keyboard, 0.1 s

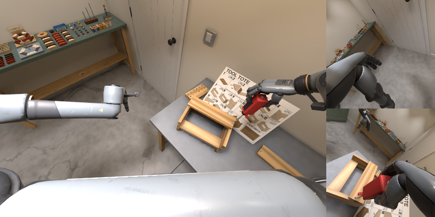R 397 431 304, 2 100 1, -75 1 66, 36, tips 12 20 123, 26 73 124, 6 73 124, -14 43 57. L -218 581 415, -1 100 0, 34 0 -94, 96, tips 17 11 122, 29 -104 124, 6 -104 125, -18 -104 121. Base. Head -2 58. Camera 782, 0 85 53, 100 0 0

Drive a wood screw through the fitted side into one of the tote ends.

R> d2 w1 x15
